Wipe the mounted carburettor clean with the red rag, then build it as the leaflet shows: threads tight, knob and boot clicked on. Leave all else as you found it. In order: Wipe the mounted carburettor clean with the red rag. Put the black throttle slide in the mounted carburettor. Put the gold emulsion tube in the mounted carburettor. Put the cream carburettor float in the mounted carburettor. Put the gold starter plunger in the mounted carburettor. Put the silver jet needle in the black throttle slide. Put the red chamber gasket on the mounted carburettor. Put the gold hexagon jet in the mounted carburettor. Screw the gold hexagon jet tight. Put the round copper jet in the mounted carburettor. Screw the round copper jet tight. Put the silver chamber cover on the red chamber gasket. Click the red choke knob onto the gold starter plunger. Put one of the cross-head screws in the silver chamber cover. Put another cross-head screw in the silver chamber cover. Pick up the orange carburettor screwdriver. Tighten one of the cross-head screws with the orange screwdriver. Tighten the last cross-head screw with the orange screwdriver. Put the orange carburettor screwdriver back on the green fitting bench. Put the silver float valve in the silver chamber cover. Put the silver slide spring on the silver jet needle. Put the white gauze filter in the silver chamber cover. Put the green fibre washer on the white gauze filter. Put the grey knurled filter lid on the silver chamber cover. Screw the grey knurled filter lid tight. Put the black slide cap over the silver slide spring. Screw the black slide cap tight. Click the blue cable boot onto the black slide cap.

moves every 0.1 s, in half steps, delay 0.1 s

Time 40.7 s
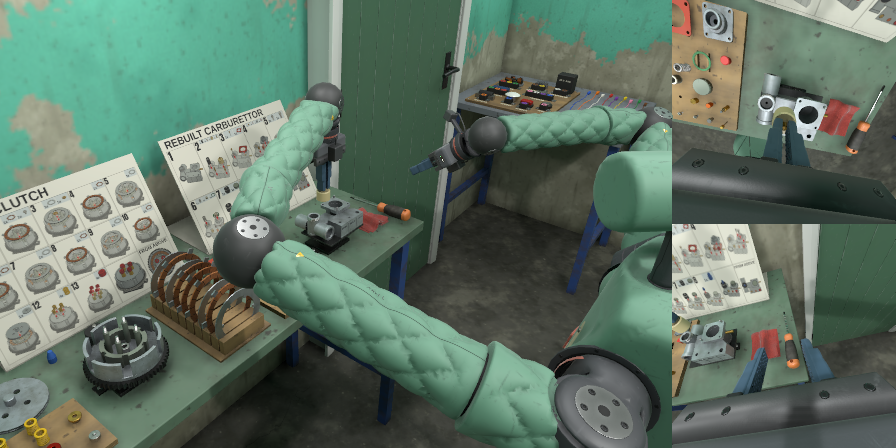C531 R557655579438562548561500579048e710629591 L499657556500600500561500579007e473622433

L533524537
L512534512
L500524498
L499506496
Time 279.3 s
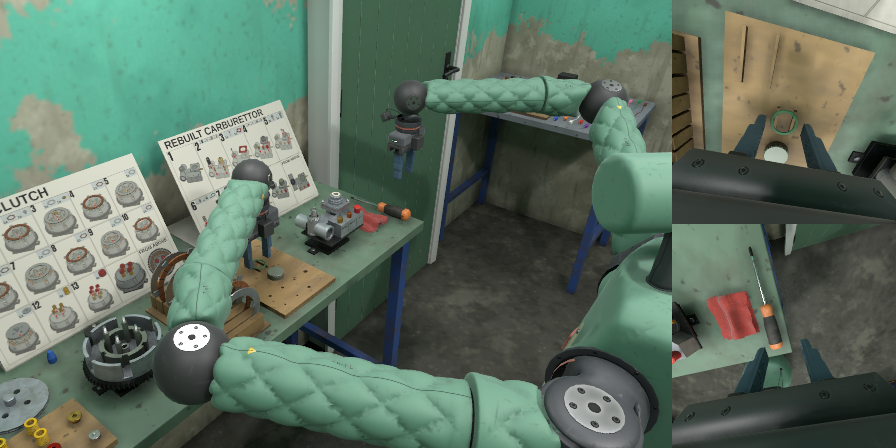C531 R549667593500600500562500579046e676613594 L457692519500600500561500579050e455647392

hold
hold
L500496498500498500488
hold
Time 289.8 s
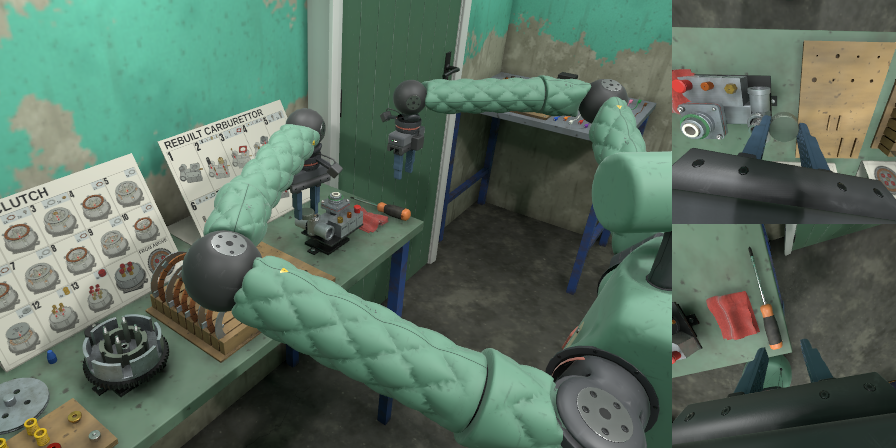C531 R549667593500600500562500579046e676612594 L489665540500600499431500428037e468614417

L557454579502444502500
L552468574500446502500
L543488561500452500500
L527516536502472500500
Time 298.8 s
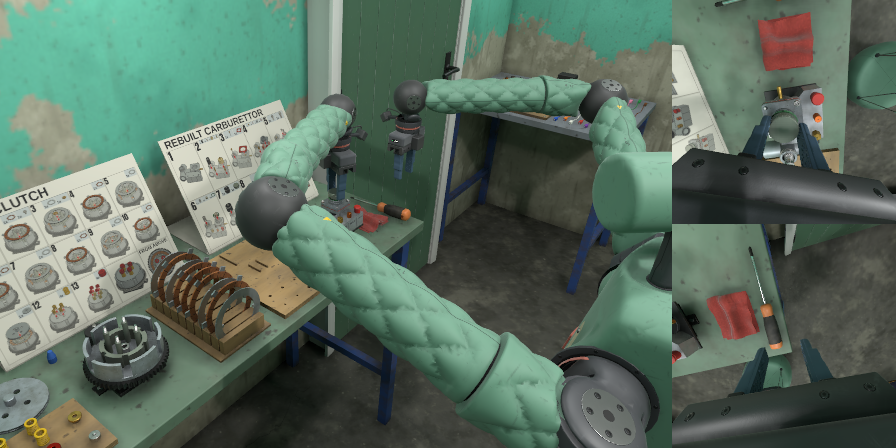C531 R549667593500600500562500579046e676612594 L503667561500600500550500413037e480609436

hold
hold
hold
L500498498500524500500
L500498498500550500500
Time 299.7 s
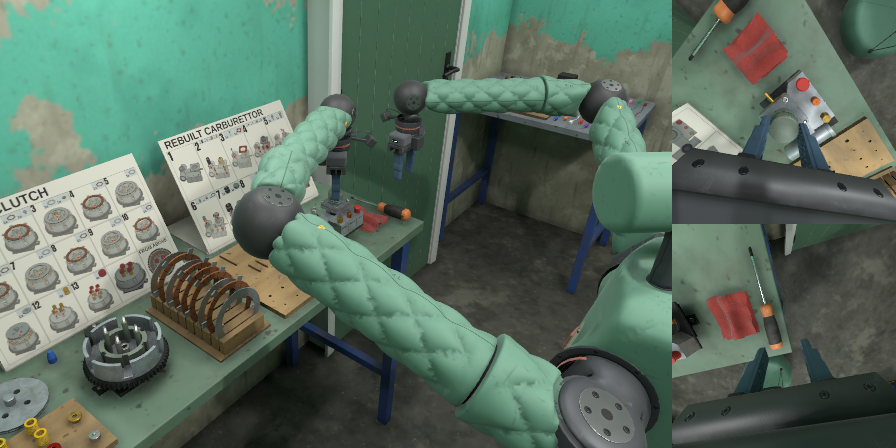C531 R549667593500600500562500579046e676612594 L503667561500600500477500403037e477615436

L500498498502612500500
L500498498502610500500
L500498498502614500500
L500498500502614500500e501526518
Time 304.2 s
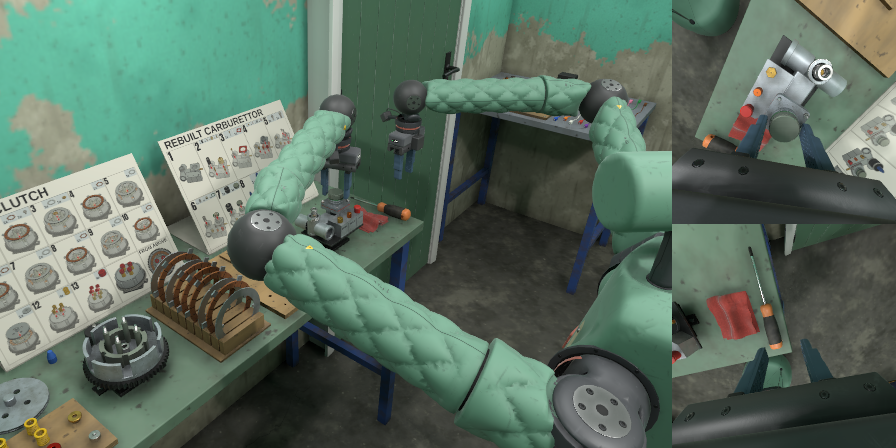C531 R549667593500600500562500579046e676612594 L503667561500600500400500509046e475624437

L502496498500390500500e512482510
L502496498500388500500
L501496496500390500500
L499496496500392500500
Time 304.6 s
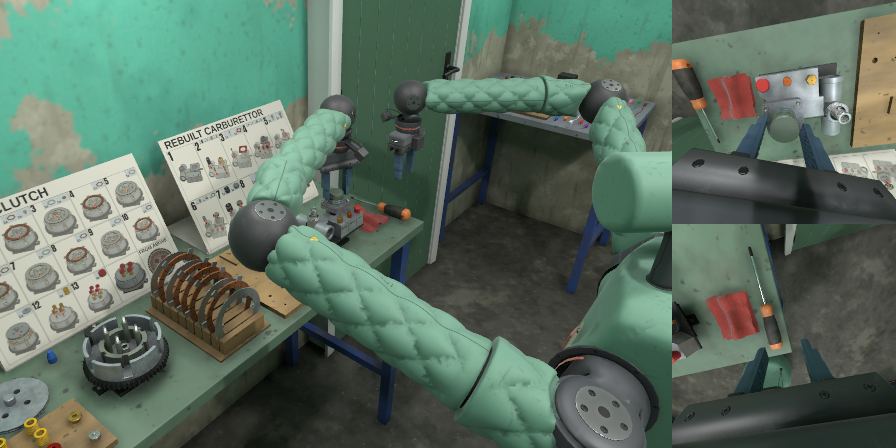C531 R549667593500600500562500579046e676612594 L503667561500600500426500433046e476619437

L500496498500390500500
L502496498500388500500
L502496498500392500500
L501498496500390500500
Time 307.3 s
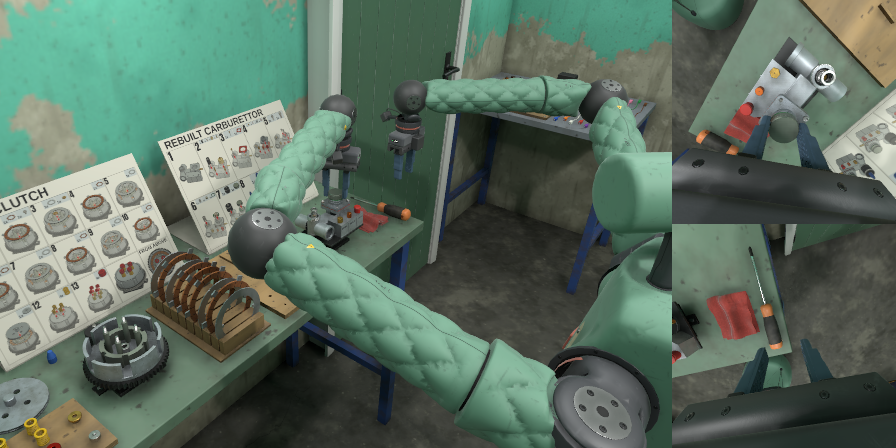C531 R549667593500600500562500579046e676612594 L503667561499600500409500541037e475626438

L502498500500614498500
L502498500500612498500
L502498500500616498500
L504498499500612498500
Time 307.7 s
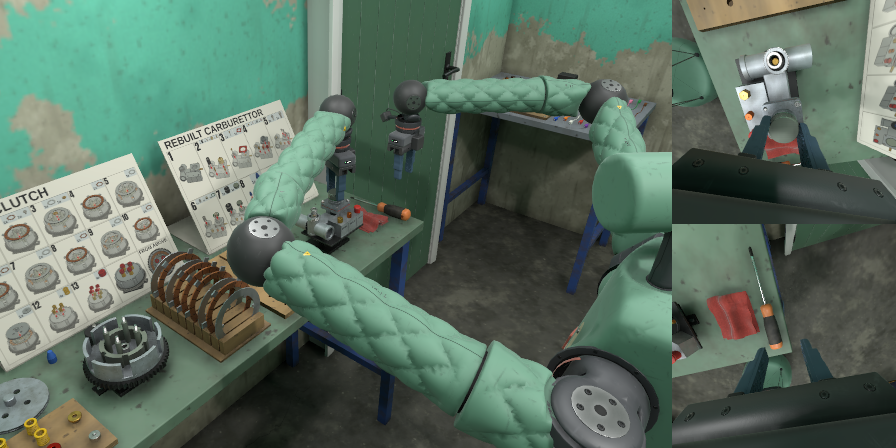C531 R549667593500600500562500579046e676612594 L503667561499600500470500595037e474630439

L504498497500612500500e505516515
L504498497500614500500
L504498497500614500500
L504498497500612500500
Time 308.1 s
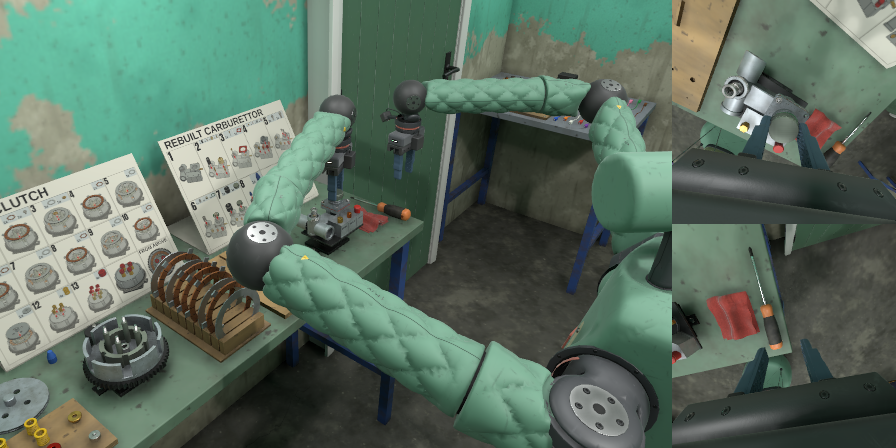C531 R549667593500600500562500579046e676612594 L503667561499600500551500586037e474632439

L504498497500612500500
L504498497500616500500
L501498496500606500500
L501498496500568500500
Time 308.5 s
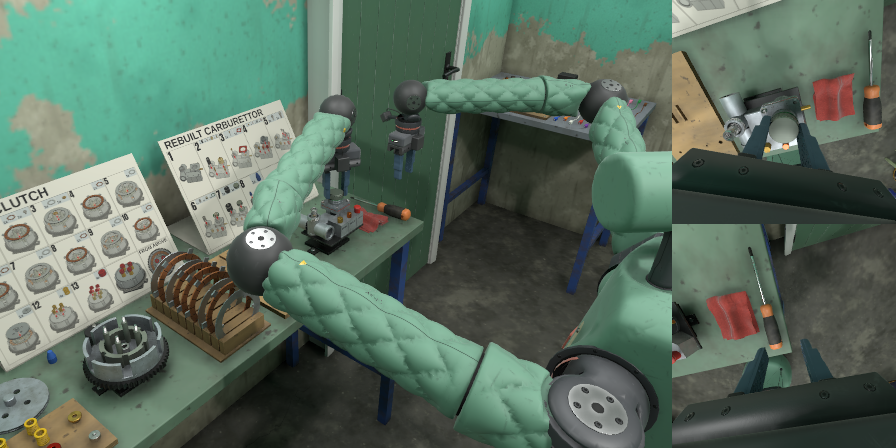C531 R549667593500600500562500579046e676612594 L503667561500600501598500520037e473635440

L501498496498526500500
hold
hold
L501496496500500500500
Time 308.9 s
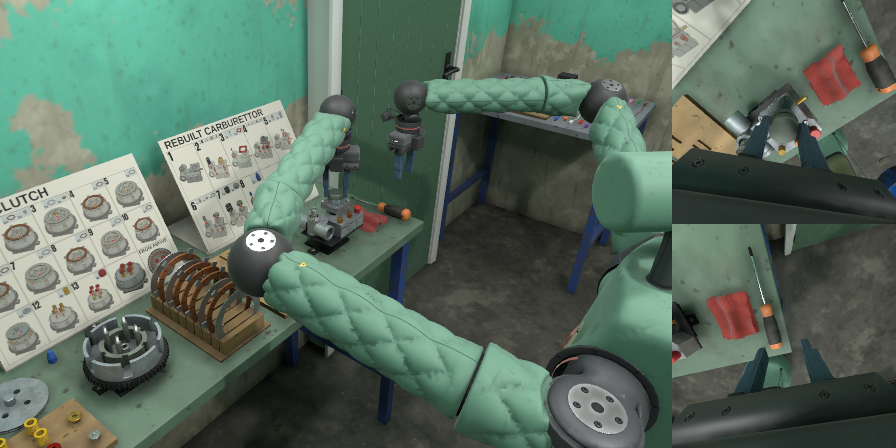C531 R549667593500600500562500579046e676612594 L503667561500600500600500500037e474635440

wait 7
L501496496500500500510
L501496496500500500509
hold
hold
hold
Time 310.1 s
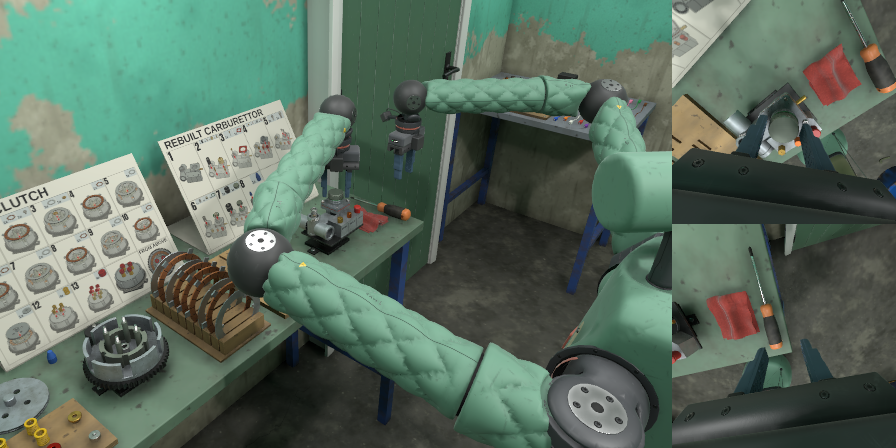C531 R549667593500600500562500579046e676612594 L503667561500600500600500500046e473635440

L500498498500472500500e507484507
L500498498500426500500e508466501
L502496498500398500500
L501498496500390500500e507488505
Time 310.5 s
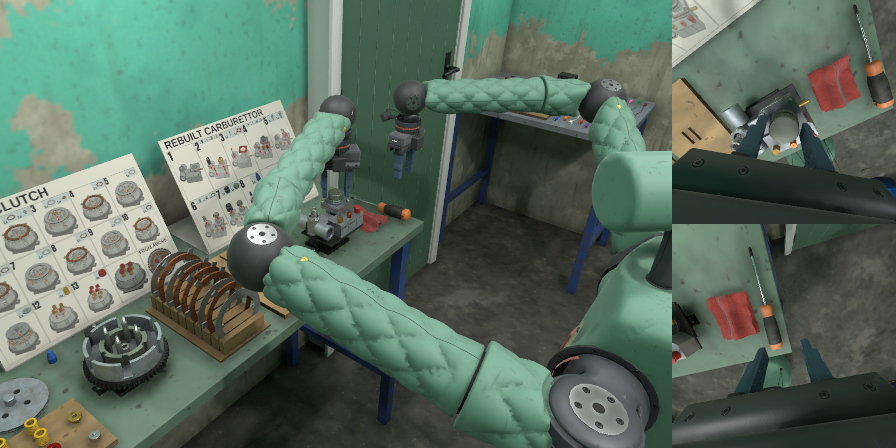C531 R549667593500600500562500579046e676612594 L503667561500600500594500535046e474629439

L502498498502388500500
L500496498502390500500
L502496498500390500500
L501496496500390500500e510486508
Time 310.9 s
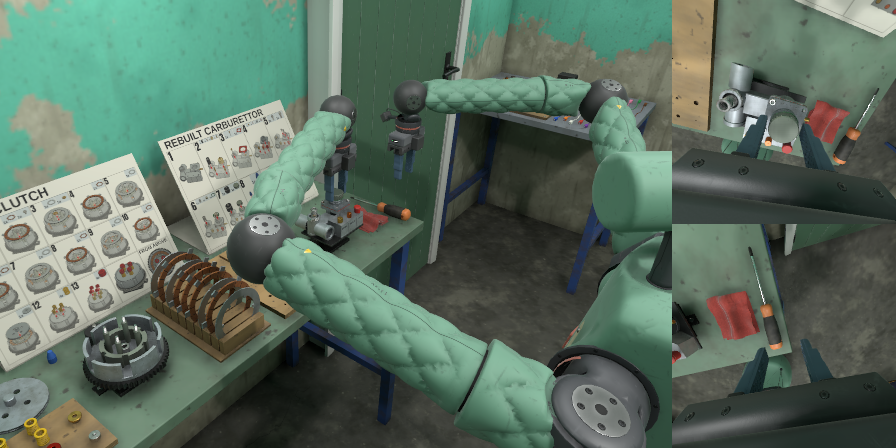C531 R549667593500600500562500579046e676612594 L503668561500600500537500593046e475626438

L502496498500390500500
L499496496500388500500
L500498498502388500500
L500498498502390500500
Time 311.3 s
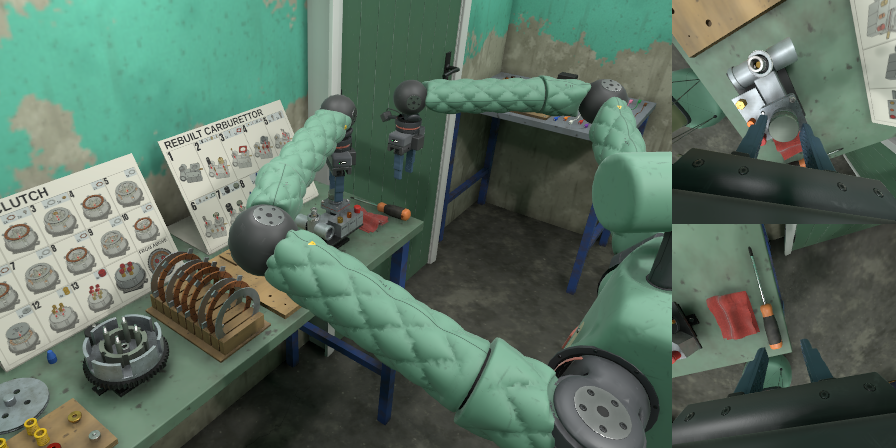C531 R549667593500600500562500579046e676612594 L503668561500600500457500590046e475622437

L501496496500388500500e512482510
L501496496500390500500
L502494498500388500500
L500496498500390500500
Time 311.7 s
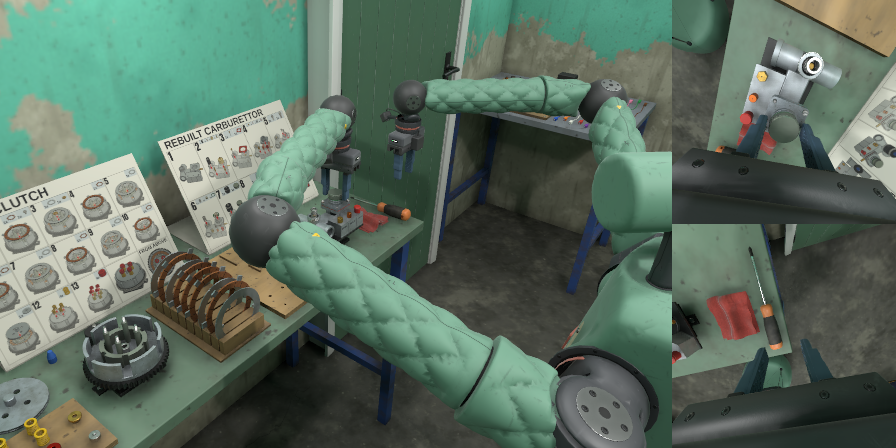C531 R549667593500600500562500579046e676612594 L503668561500600500404500528046e477616437

L500496498500392500500
L501498496500390500500
L501496496500388502500e516476509
L499496496500390502500
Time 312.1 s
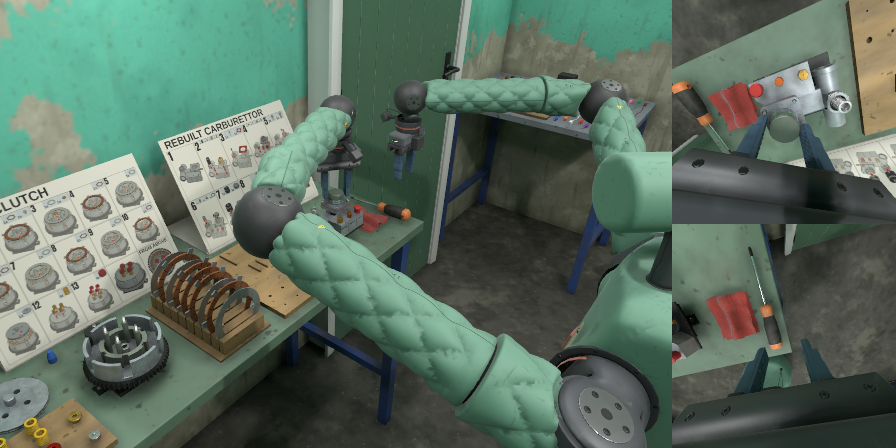C531 R549667593500600500562500579046e676612594 L503668561500600500414500448046e479610436

L500496498502390500500
L502496498502392500500
L499498496500388500500
L502496498500388500500e523474516
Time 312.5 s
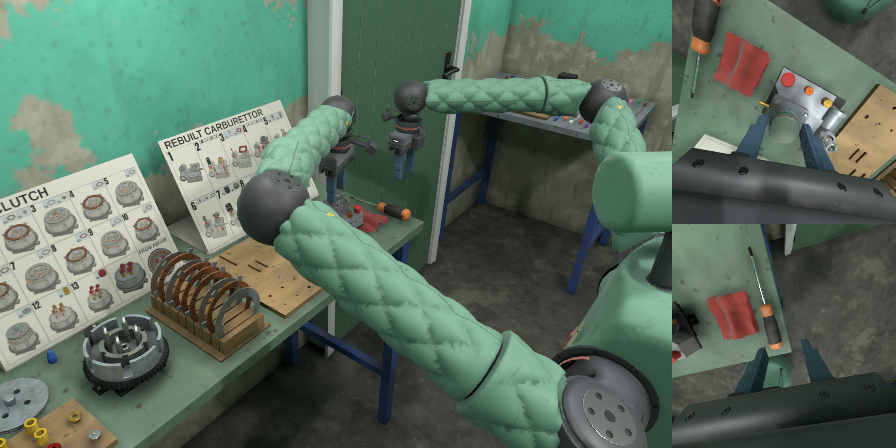C531 R549667593500600500562500579046e676612594 L503668561500600500480500402046e482604435

L502496498500386500500
L502494498500410500460
L499496496500456500460
L499498496500490500460
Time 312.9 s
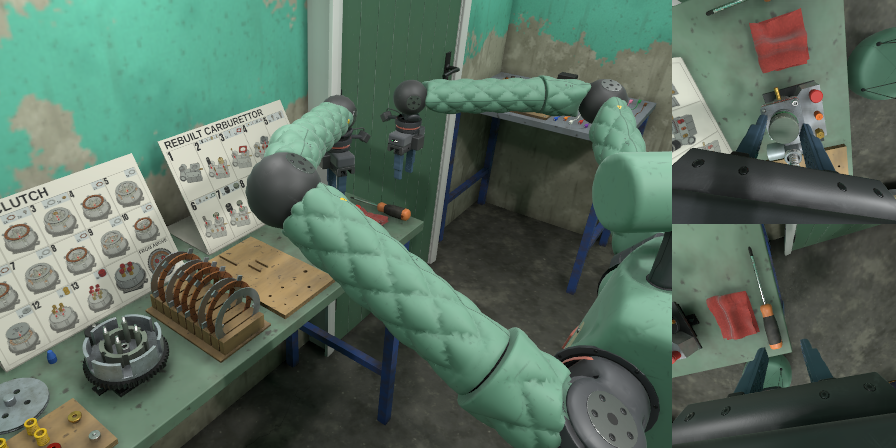C531 R549667593500600500562500579046e676612594 L503667561500600500549500413046e485597435

L499498496500500500460
hold
hold
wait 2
L499498496500524500500
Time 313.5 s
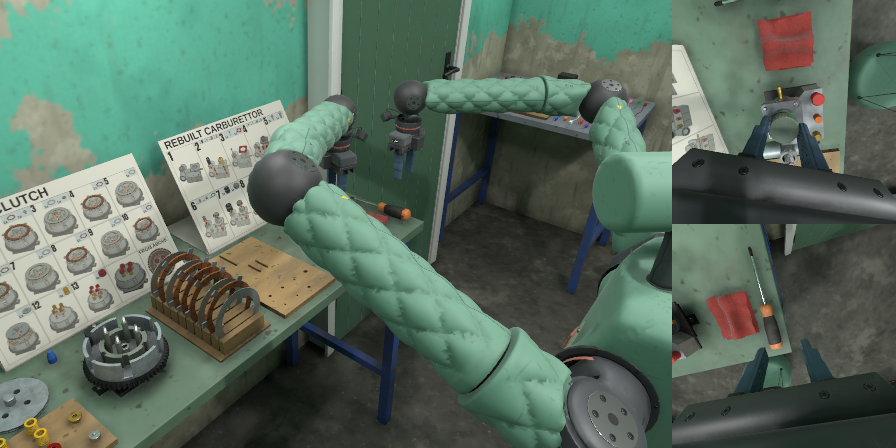C531 R549667593500600500562500579046e676612594 L503667561500600500550500413037e485598435

L499498496500550500500
L500498498500578500500
L500498498500600500500
L500498498500608500500
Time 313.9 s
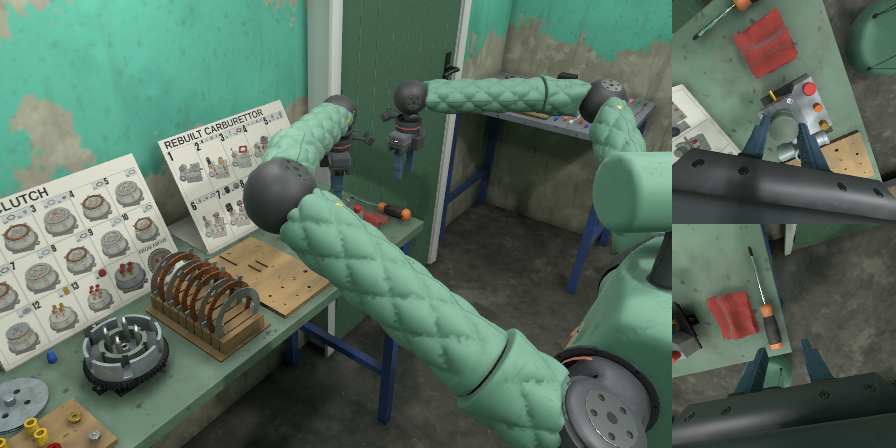C531 R549667593500600500562500579046e676612594 L503667561500600500499500400037e482603435

L500498498500612500500e489544516
L500498498500612500500
L500498498500612500500
L500498498500612500500
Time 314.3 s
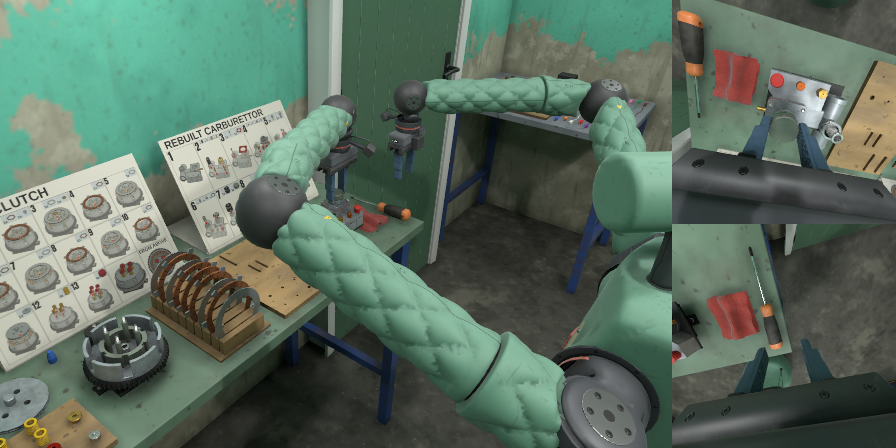C531 R549667593500600500562500579046e676612594 L503667561500600500425500434037e479610436

L500498500500612500500e495538515
L500498500502612500500
L500500500502612500500
L500500500502612500500
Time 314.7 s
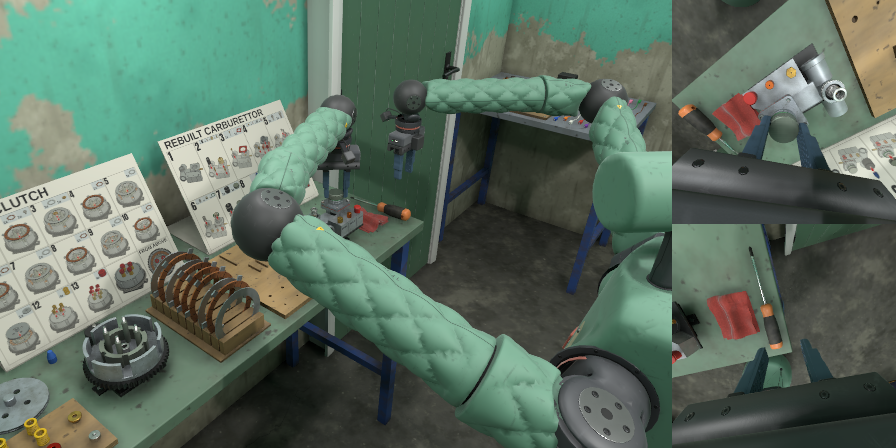C531 R549667593500600500562500579046e676612594 L503667561500600500401500511037e477616436

L502500500500612500500
L502500500500612500500e498534514
L502500500500614498500
L502500500500612498500
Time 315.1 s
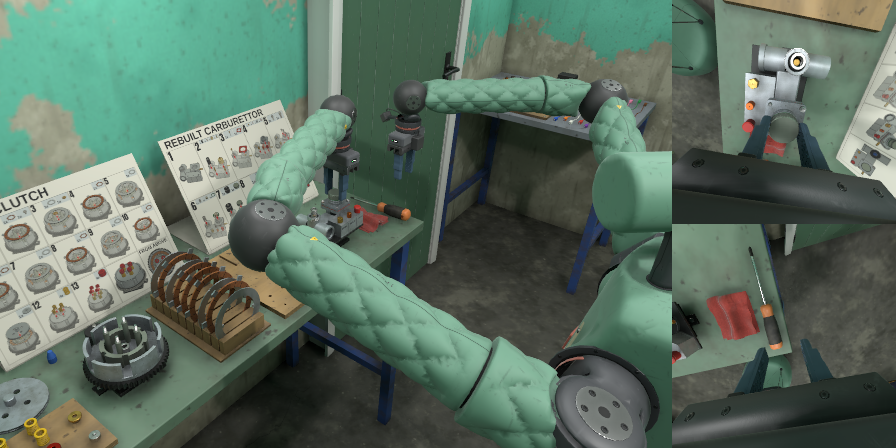C531 R549667593500600500562500579046e676612594 L503667561499600500440500580037e476621437

L502500500500614498500e500530514
L502500500500612498500
L504500497500612500500
L504500497500614500500
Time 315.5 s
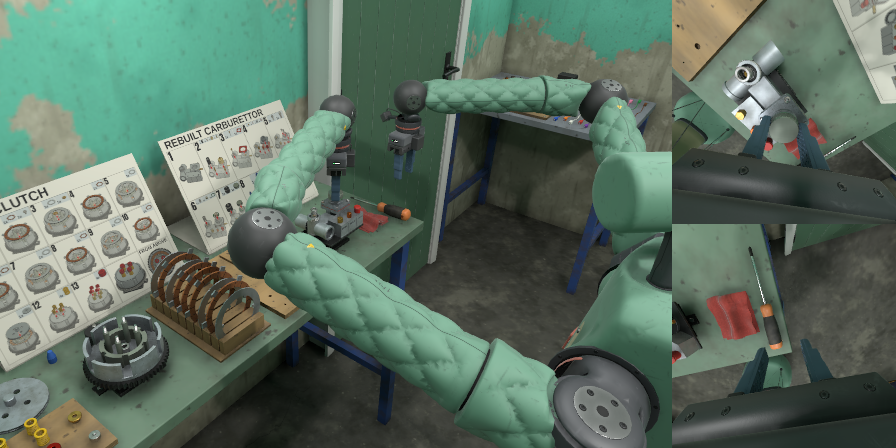C531 R549667593500600500562500579046e676612594 L503667561499600500519500598037e475625438

L504500497500614500500
L504500497500614498500
L502498498500616500500
L502498498500610500500e505518515
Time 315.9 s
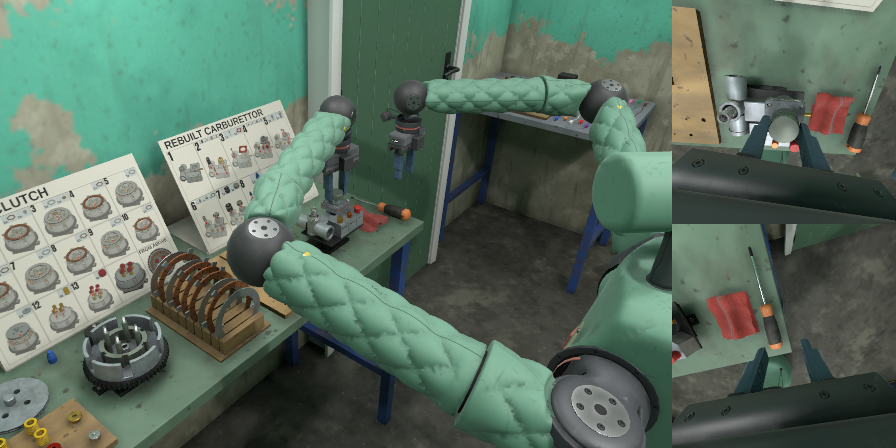C531 R549667593500600500562500579046e676612594 L503668561500600500585500552038e474630439

L502498498500574500500
hold
L502498498500508500500
hold
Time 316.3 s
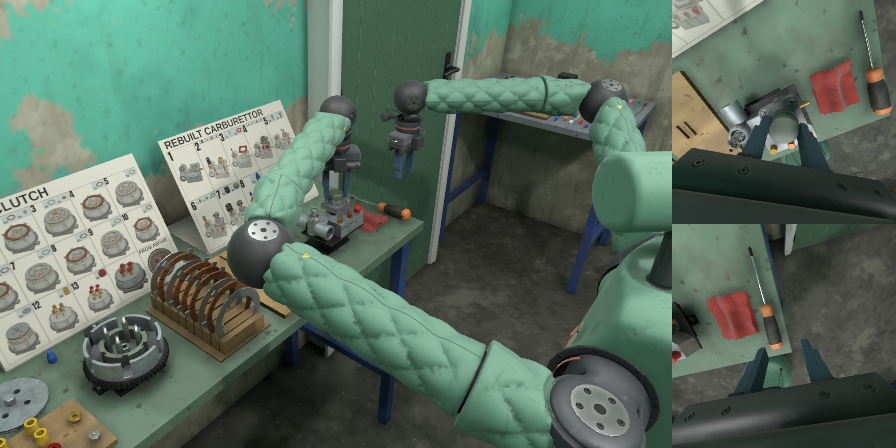C531 R549667593500600500562500579046e676612594 L503668561500600500597500522038e474630439

hold
L502498498502522500500
L502498498502538500500
L501498496500530500500
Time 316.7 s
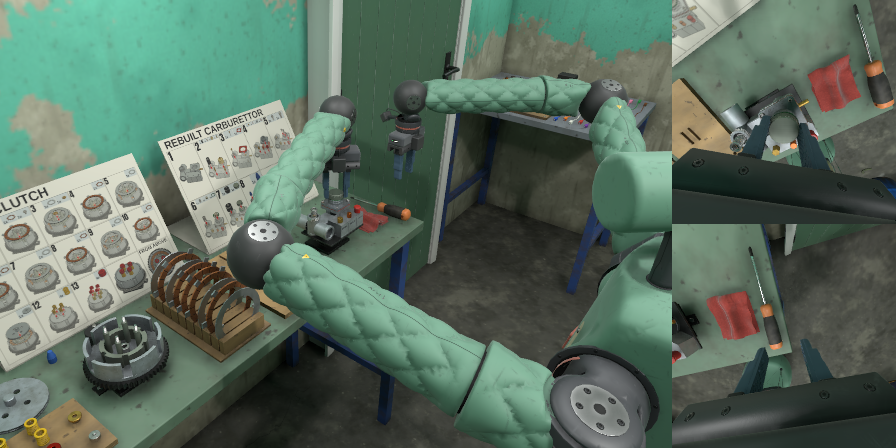C531 R549667593500600500562500579046e676612594 L503668561500600500600500508038e474631439

hold
hold
L502496498500504500510
L502496498500504500509
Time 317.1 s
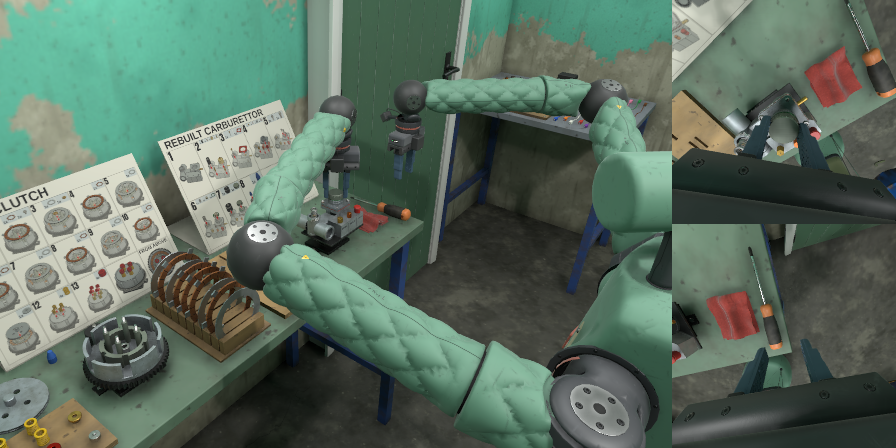C531 R549667593500600500562500579046e676612594 L503668561500600500600500505037e474631439

hold
hold
L499498496
hold
hold
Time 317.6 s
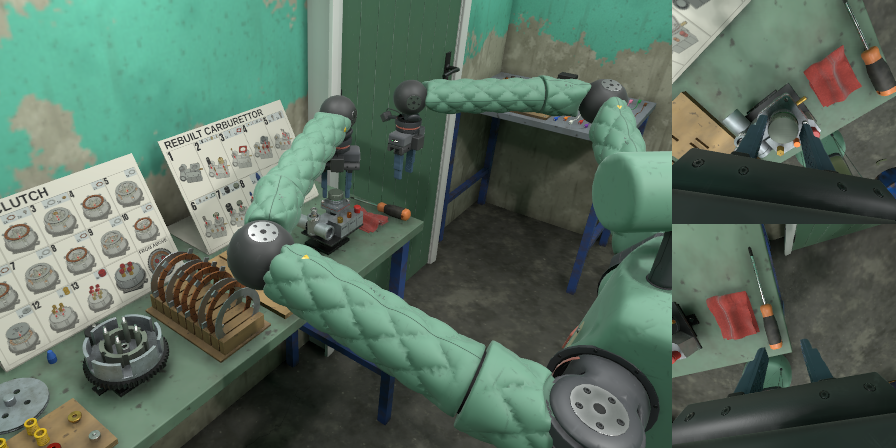C531 R549667593500600500562500579046e676612594 L503668561500600500600500503046e474631439

hold
L502466498
L497440494
L482440479500496500500
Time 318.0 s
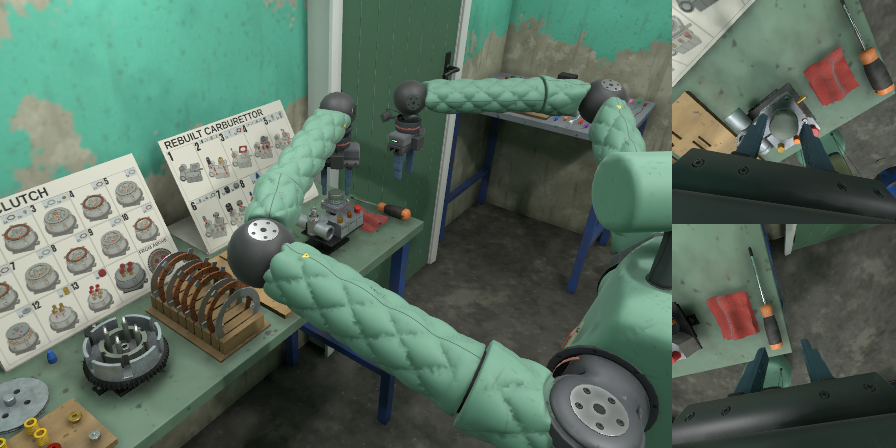C531 R549667593500600500562500579046e676612594 L503662561500600500600500503046e475628439

L460458460500490500500
L437474442500486500500
L425490430500484500504
L418496425500482500500
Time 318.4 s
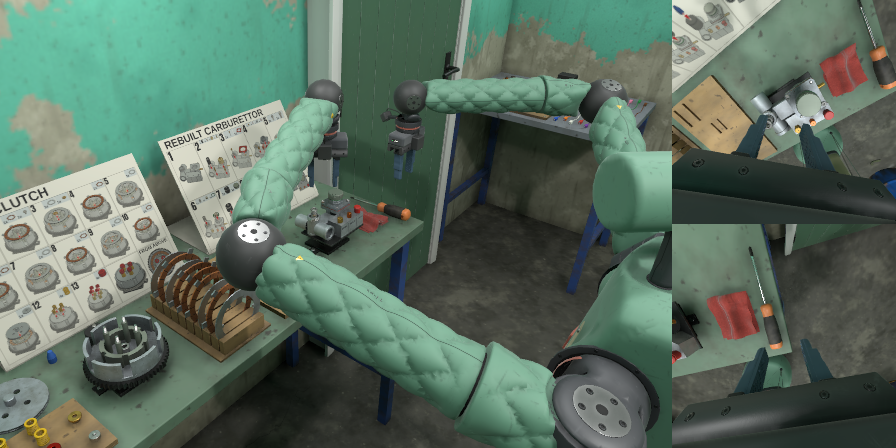C531 R549667593500600500562500579046e676612594 L490656550500600500599500513046e469626427

L420496427500484500500e470508434
L420494425500482500500
L422494426500482500500
L420496425500482500500
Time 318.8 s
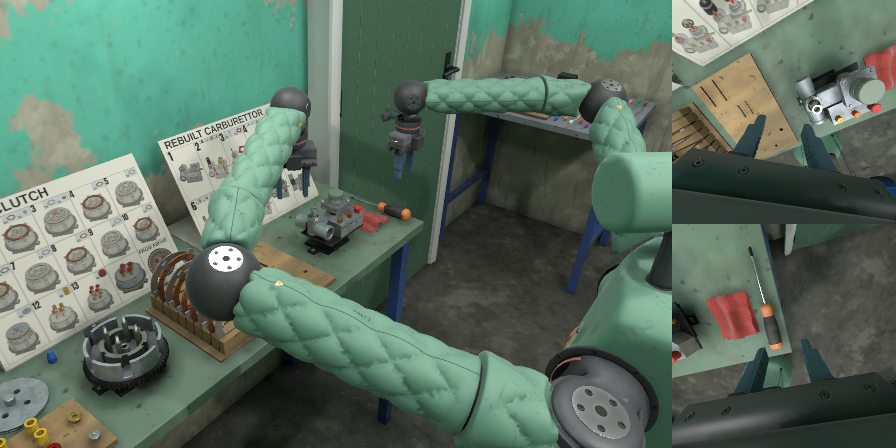C531 R549667593500600500562500579046e676612594 L473656534500600500597500526050e462627410

L420496427500484500500
L418496425500482500500
L418496425500482500500e486508442
L418496425500482500500e488506443
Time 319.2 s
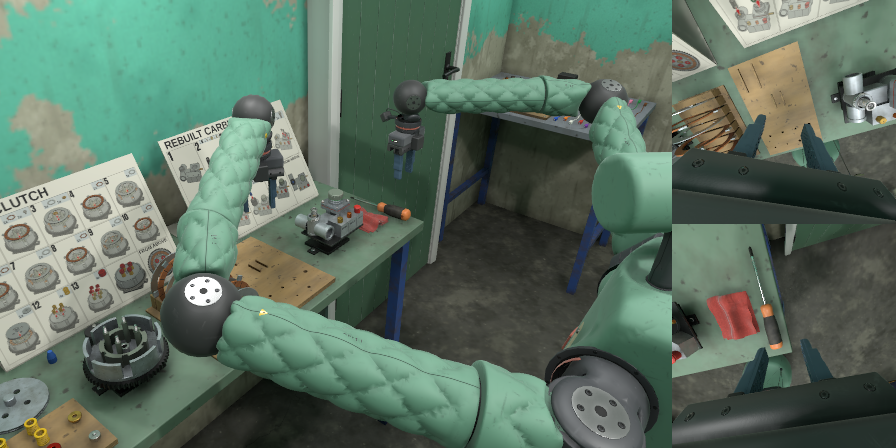C531 R549667593500600500562500579046e676613594 L455656518500600500592500538050e458629394

L417494423500482500500
L420496425500482500500
L420496425500482500500
L420496427500484500500
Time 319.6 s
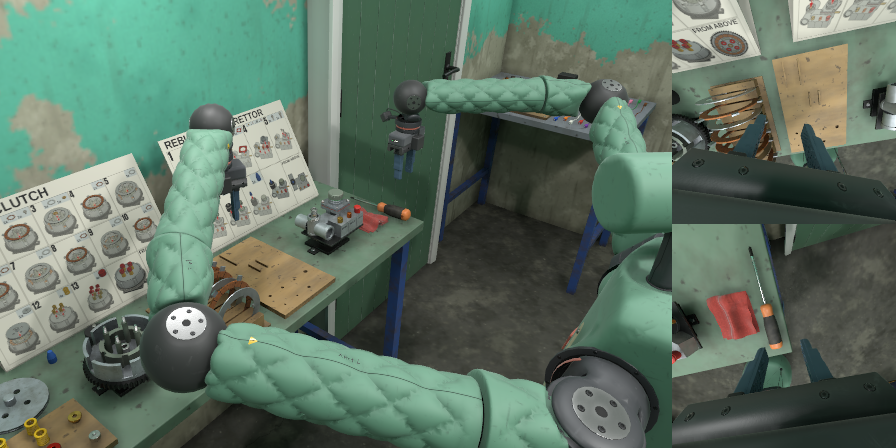C531 R549667593500600500562500579046e676613594 L437655502500600500586500550050e456630380

L420496427500484500500
L418496425498482500500e499504460
L420496425498482502500
L422494426500482502500
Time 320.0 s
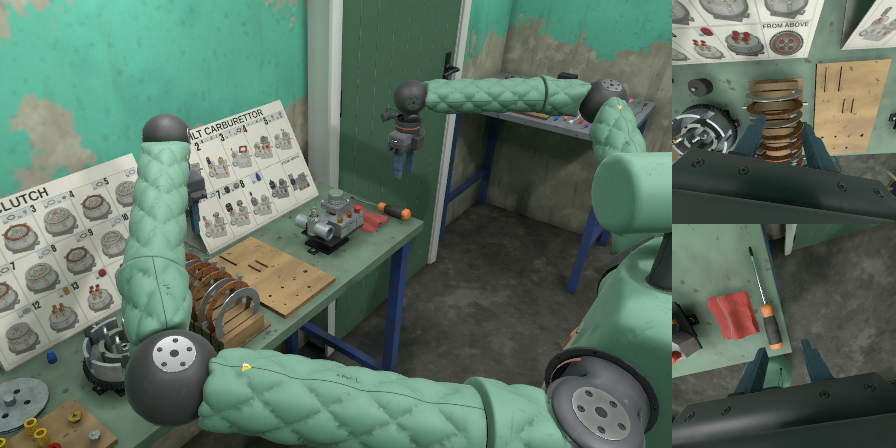C531 R549667593500600500562500579046e676613595 L419655486500600500579500561050e455631368

L420494427500482500500
L418496425500484500500
L420496427500482500500
L420496425500476502500
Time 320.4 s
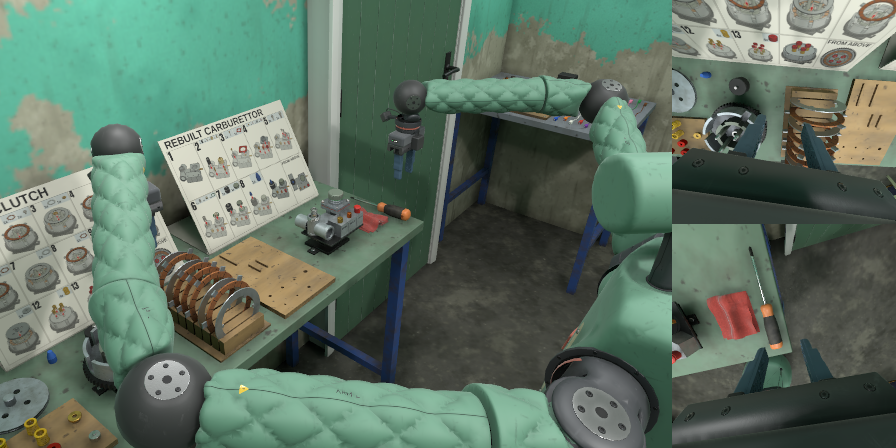C531 R549667593500600500562500579046e676613595 L402655470501600500570500571050e455632360

L422502426500474502500e500502488
L434528439500484500500
L444558449
L469586473
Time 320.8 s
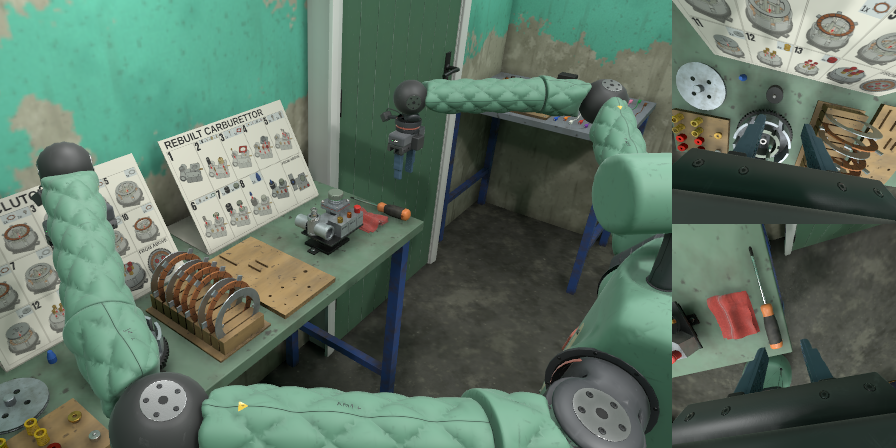C531 R549667592500600500562500579046e676613594 L387661457501600500561499579050e456635354

L490596490
L502580498
L504558497
L504528499
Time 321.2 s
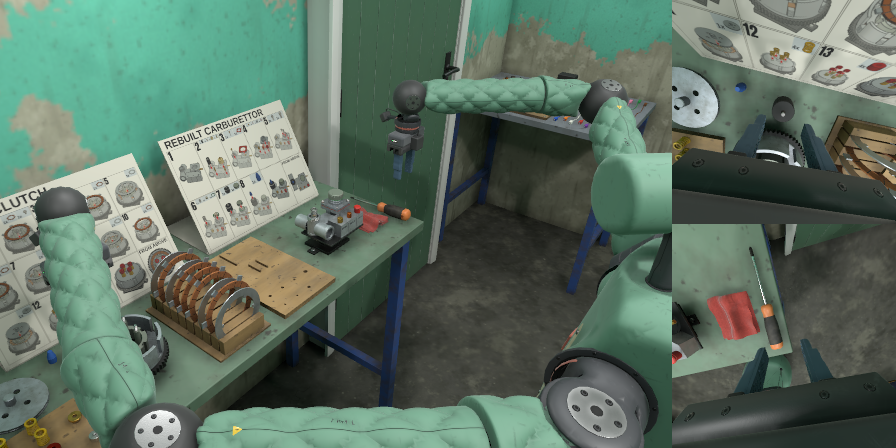C531 R549667592500600500562500579046e676613595 L385679455500600500561500579050e455643351

L502508500
hold
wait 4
L504496499
hold
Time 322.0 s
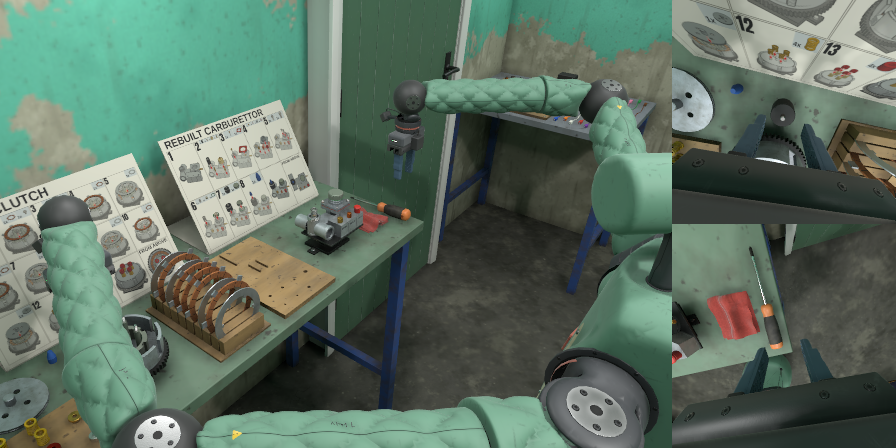C531 R549667592500600500562500579046e676613594 L385681456500600500561500579050e455644351

hold
hold
L500514498
L499532496
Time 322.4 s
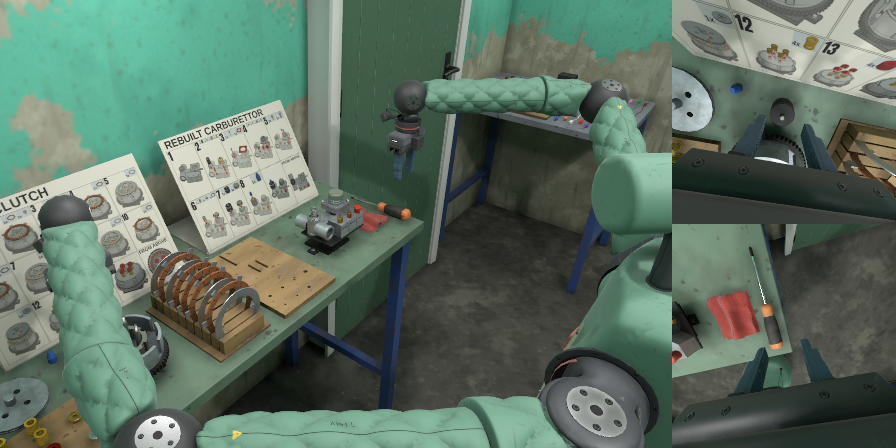C531 R549667592500600500562500579046e676613595 L385682456500600500561500579050e455644350

L499540496
L500536498
L502532498e498514511
L502528500e498510513
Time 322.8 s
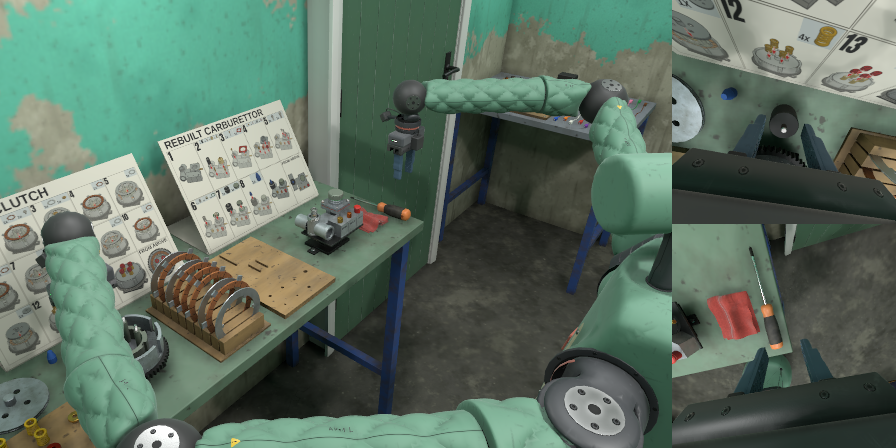C531 R549667592500600500562500579046e676612595 L385691455500600500561500579050e455647349

L502514500
hold
L502496500500500500460
L504496499500500500460
L504498499500500500460
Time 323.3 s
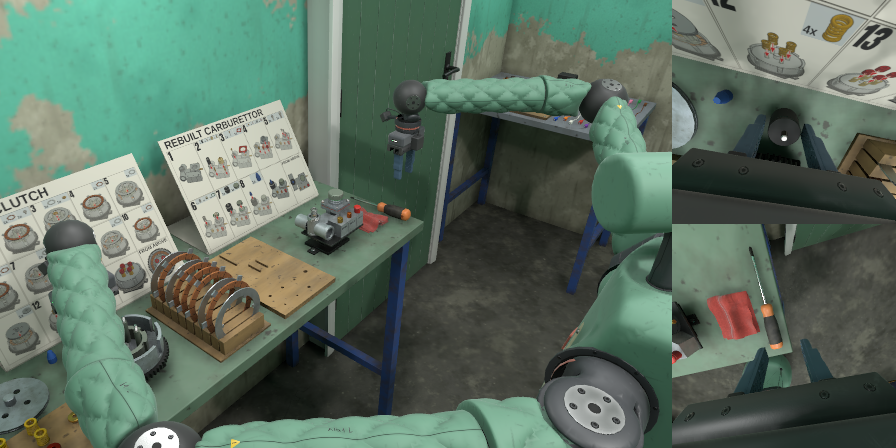C531 R549667592500600500562500579046e676612595 L385693455500600500561500579050e455648349

L502498500500500502460
L502498500500500500490
L502498498500500500490
L502498498500500500490
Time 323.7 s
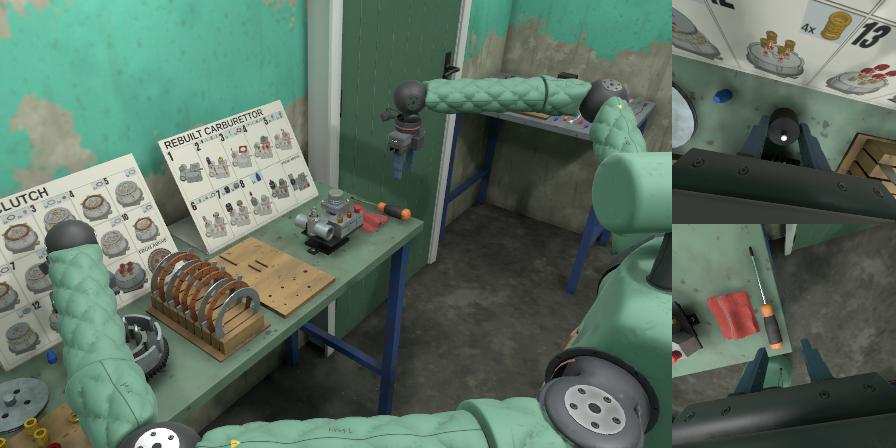C531 R549667592500600500562500579046e676612595 L385693455500600500561500579040e455648349

hold
hold
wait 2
L502490500
L502476500
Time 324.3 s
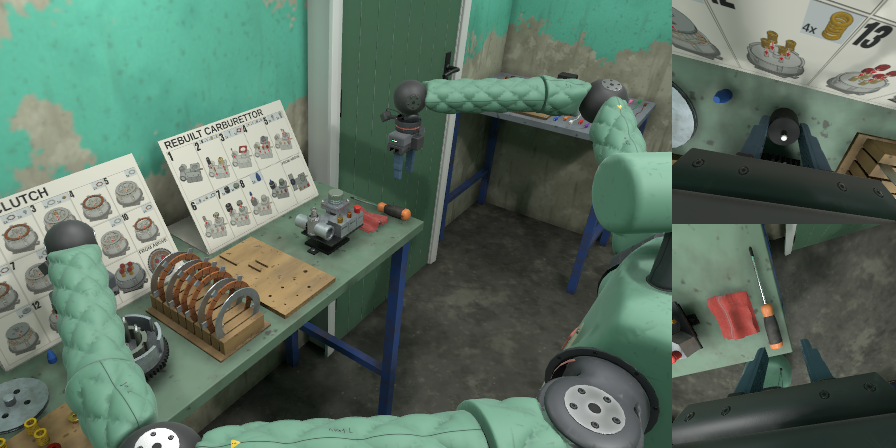C531 R549667592500600500562500579046e676612595 L385692455500600500561500579040e455648349

L502446500
L502416498
L502394500
L504386499
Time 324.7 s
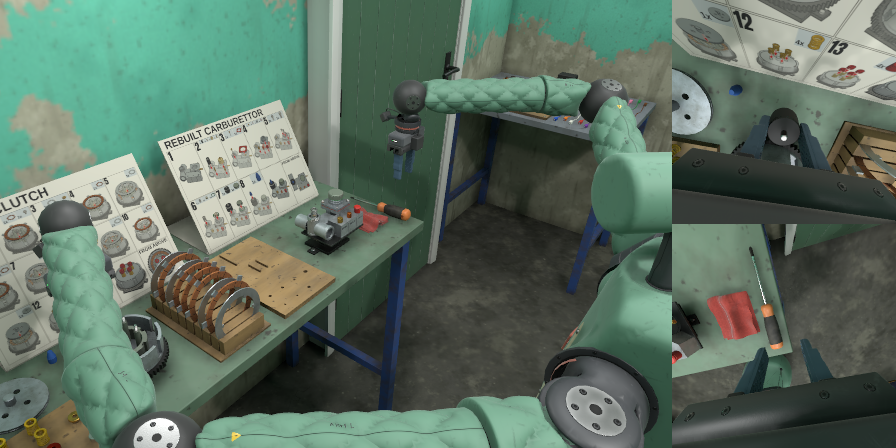C531 R549667592500600500562500579046e676612595 L385677455500600500561500579040e455642351

L511390506
L521398517500496500500e501456542
L538428530500472500500
L552456540500446500500
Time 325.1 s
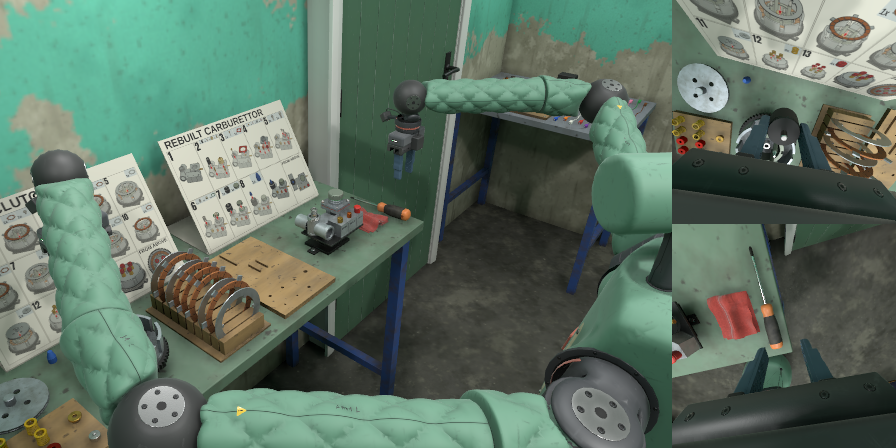C531 R549667592500600500562500579046e676613594 L389657459500600500554500584040e456633355

L566480553500428500500
L578490563500418500500
L583496569500416500500
L586496570500416500500e499492549
